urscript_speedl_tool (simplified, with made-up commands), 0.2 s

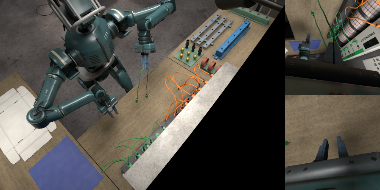R -263 996 451, 22 96 -20, -68 0 -73, 23. L -57 779 632, -4 75 -66, 78 -39 -49, 2. Base. Camera 1134, -8 86 50, 100 9 0

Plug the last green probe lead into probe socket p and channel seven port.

right: speedl(in_tool([0.000, 0.000, 0.000, 0.00, 0.00, 0.00]), a=5)
right: rq_move(201)
left: speedl(in_tool([0.000, 0.000, 0.000, 0.00, 0.00, 0.00]), a=5)
left: rq_move(254)
set_base([0.000, 0.000, 0.00])
